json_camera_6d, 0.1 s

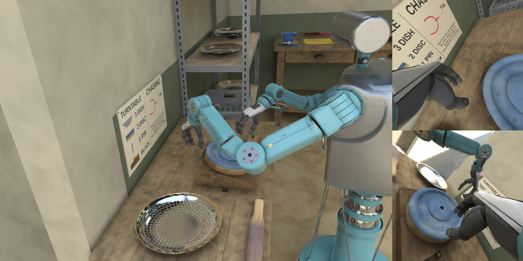R 221 4 1405, -26 90 34, -85 -5 -52, 42, tips 15 18 124, 24 75 126, 6 75 125. L -2 57 1311, 24 88 41, 70 14 -70, 42, tips 15 -18 124, 24 -75 125, 7 -76 125. Base. Camera 811, -6 -89 -44
{"right": {"position": [0.221, 0.004, 1.405], "rotation": [0.456, 0.426, -0.781, -0.851, -0.047, -0.523], "gripper": 0.042, "thumb": [0.015, 0.018, 0.124], "index": [0.024, 0.075, 0.126], "middle": [0.006, 0.075, 0.125]}, "left": {"position": [-0.002, 0.057, 1.311], "rotation": [0.676, -0.453, 0.581, 0.697, 0.138, -0.704], "gripper": 0.042, "thumb": [0.015, -0.018, 0.124], "index": [0.024, -0.075, 0.125], "middle": [0.007, -0.076, 0.125]}, "base": [0.000, 0.000, 0.000]}

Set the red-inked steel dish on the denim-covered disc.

{"right": {"position": [0.219, 0.002, 1.403], "rotation": [0.417, 0.430, -0.801, -0.870, -0.066, -0.489], "gripper": 0.042, "thumb": [0.015, 0.019, 0.124], "index": [0.024, 0.075, 0.126], "middle": [0.006, 0.075, 0.125]}, "left": {"position": [-0.011, 0.054, 1.314], "rotation": [0.545, -0.491, 0.680, 0.794, 0.042, -0.607], "gripper": 0.043, "thumb": [0.015, -0.018, 0.124], "index": [0.024, -0.075, 0.125], "middle": [0.007, -0.076, 0.125]}, "base": [0.000, 0.000, 0.000]}
